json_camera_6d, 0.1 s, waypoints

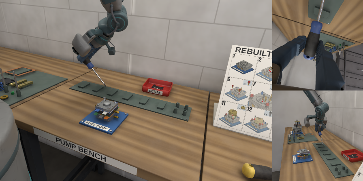R -237 -141 779, -68 49 54, -39 39 -84, 32. Base. Camera 372, 7 -90 -43
{"arm": {"position": [-0.237, -0.141, 0.779], "rotation": [0.622, 0.780, 0.076, -0.386, 0.389, -0.837], "gripper": 0.032}, "base": [0.000, 0.000, 0.000]}

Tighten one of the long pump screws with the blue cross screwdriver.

{"arm": {"position": [-0.229, -0.126, 0.783], "rotation": [0.623, 0.779, 0.072, -0.386, 0.387, -0.837], "gripper": 0.023}, "base": [0.000, 0.000, 0.000]}
